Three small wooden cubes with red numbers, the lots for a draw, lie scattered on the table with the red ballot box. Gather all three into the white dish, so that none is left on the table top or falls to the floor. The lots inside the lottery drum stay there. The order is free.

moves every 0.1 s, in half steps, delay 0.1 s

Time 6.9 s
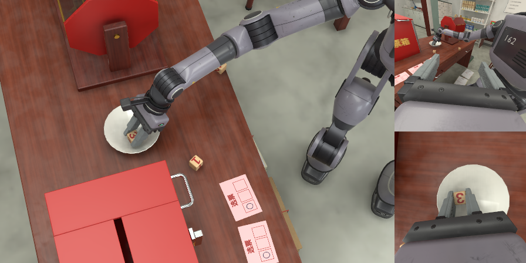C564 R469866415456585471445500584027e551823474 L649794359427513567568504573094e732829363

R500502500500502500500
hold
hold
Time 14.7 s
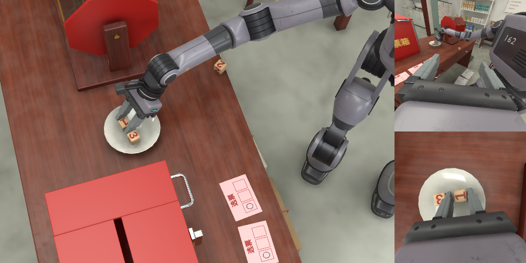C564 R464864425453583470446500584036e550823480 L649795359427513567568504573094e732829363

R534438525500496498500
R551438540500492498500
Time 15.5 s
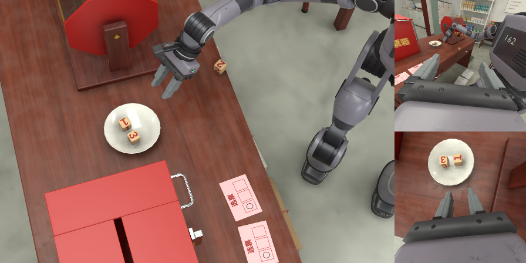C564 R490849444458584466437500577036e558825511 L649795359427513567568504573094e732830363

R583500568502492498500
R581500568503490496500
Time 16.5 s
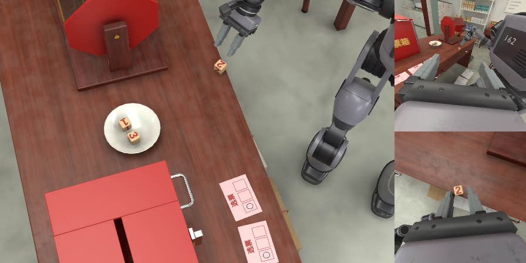C564 R532851477466586462425499566036e600839535 L649794359427513567568504573094e732830363

R514506511500498498500
R506502503
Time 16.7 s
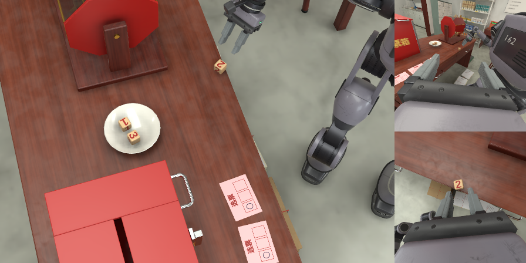C564 R534852479467586462424500565036e605839536 L649795359427513567568504573094e732830363

hold
hold
R492518486500500500522
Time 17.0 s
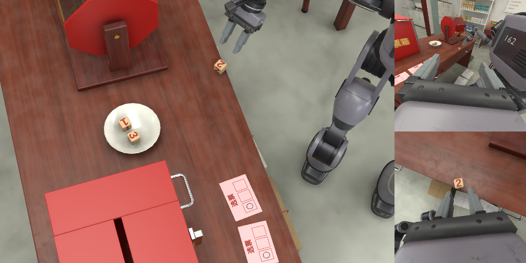C564 R534852480467586462424500565036e605839536 L649795359427513567568504573094e732830363

R485538473
R480552468
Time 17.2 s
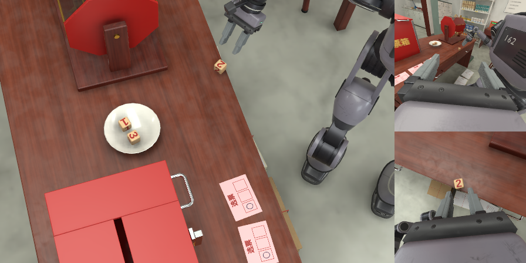C564 R533855477468586462424500565036e604840535 L649794359427513567568504573094e732830363

R479556470500498500500
R484546477
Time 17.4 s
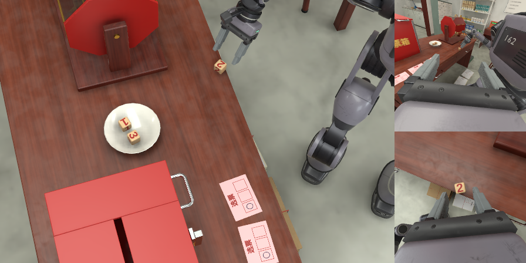C564 R532859475468587462424500565058e604841534 L649795359427513567568504573094e732830363

R488530486
R495514495
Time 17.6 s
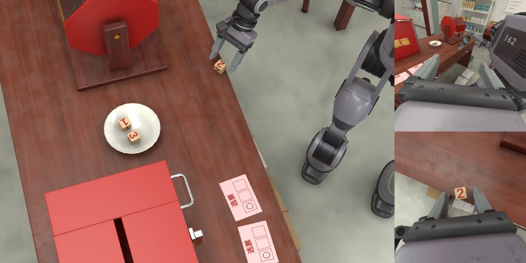C564 R529866472468587462423500564058e603843532 L649795359427513567568504573094e732830363

hold
hold
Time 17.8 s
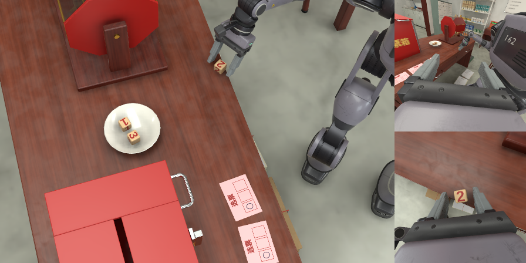C564 R529867471468587462423500564058e603843532 L649795359427513567568504573094e732830363

hold
R500500500500500500460
R500500500500500500460
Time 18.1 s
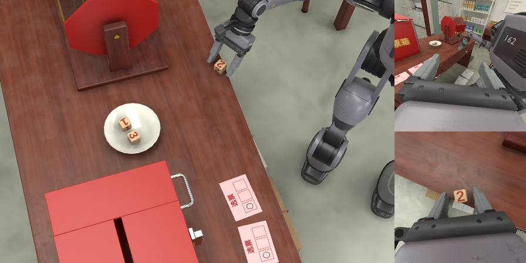C564 R529867471468587462423500564058e603843532 L649795359427513567568504573094e732830363

R500500500500500500460
R500500500500500500460
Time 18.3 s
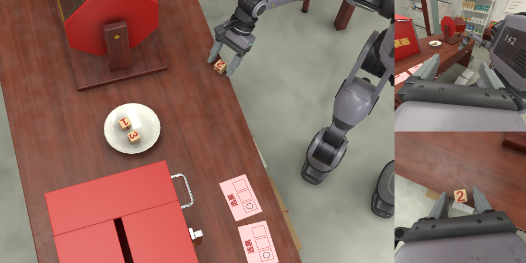C564 R529867471468587462423500564043e603843532 L649795359427513567568504573094e732830363

R500500500500500500490
R500500500500500500490
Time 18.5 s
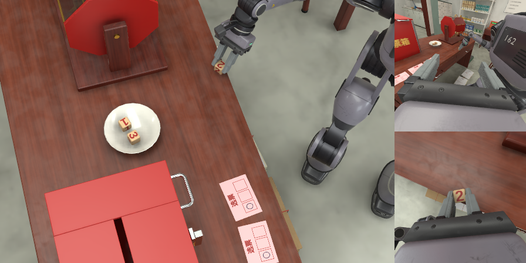C564 R529867471468587462423500564027e603843532 L649795359427513567568504573094e732830363

R502486500500502500490
R502464502
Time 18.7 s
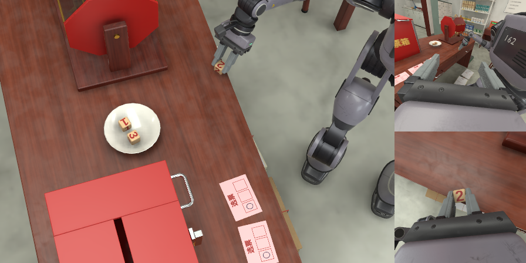C564 R529867471468587462423500564027e603843532 L649795359427513567568504573094e732830363

R493444495500504500500e466494496
R473434479500508500500e438490484
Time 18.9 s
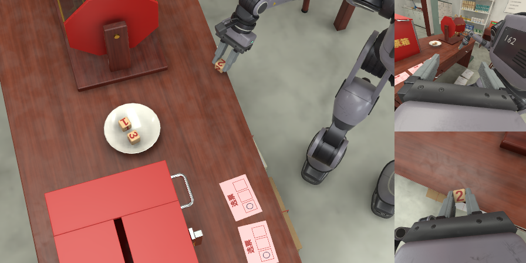C564 R529861472467587462424500565027e599842532 L649794359427513567568504573094e732830363

R452442461500510500500
R437466445500510500500
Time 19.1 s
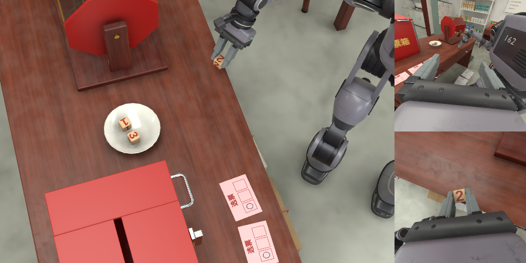C564 R527856470466586463426500567027e595841531 L649794359427513567568504573094e732829363

R428488438500510500500
R425496433500510502500
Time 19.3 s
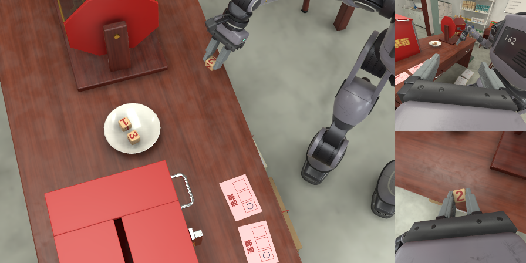C564 R518851462465587465429500570027e580837525 L649795359427513567568504573094e732829363

R425498433498512502500
R427498431498512502500
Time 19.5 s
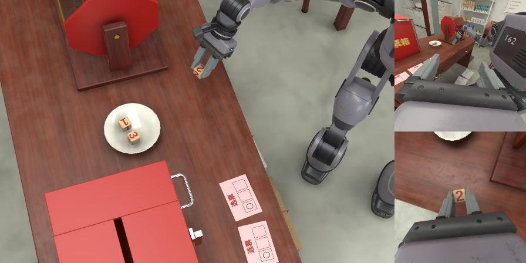C564 R512851457464587466431500573027e576836523 L649795359427513567568504573094e732829363

R427502431498510500500
R427504431498510500500
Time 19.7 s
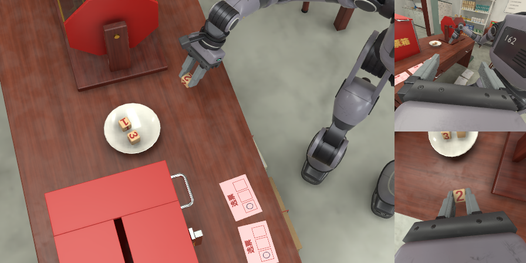C564 R503851450462587468435500576027e568832518 L649795359427513567568504573094e732829363

R425508433500510502500e445470435
R427510433500510502500e455478424
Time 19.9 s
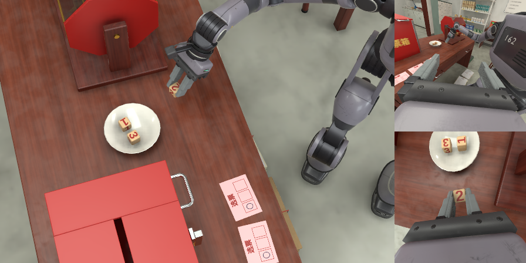C564 R495851442462587469438500578027e560828512 L649795359427513567568504573094e732829363

R431510436498510502500e464486420
R439512444498508502500e476492422
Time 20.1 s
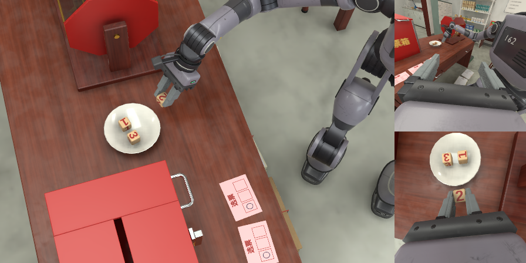C564 R485852434460587472442500582027e553824499 L649794359427513567568504573094e732829363

R456512455500506502500
R469508468
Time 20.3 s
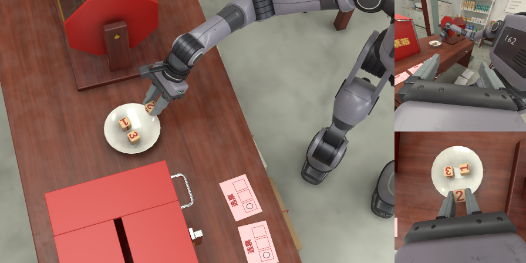C564 R480853430459587472444500583027e552824495 L649795359427513567568504573094e732830363

R485506481
R496504491
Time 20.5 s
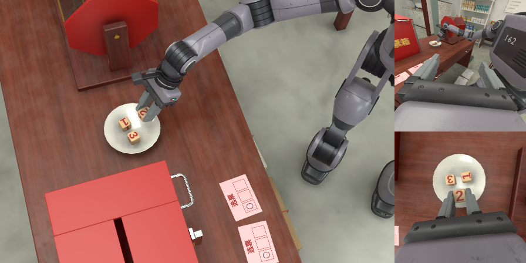C564 R476854426458587473446500584027e551823489 L649794359427513567568504573094e732829363

hold
hold
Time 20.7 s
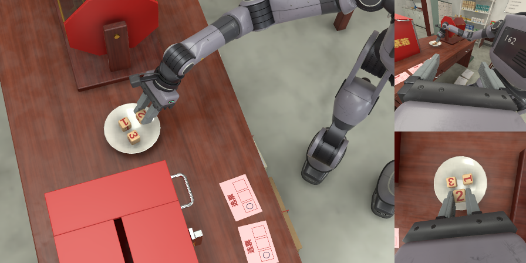C564 R476854425458587473445500584027e551823488 L649795359427513567568504573094e732829363

hold
R496516497
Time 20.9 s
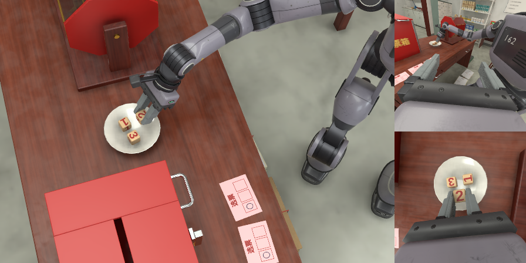C564 R476855425458587473445500584027e551823488 L649795359427513567568504573094e732829363

R495534495
R493540495500502500500
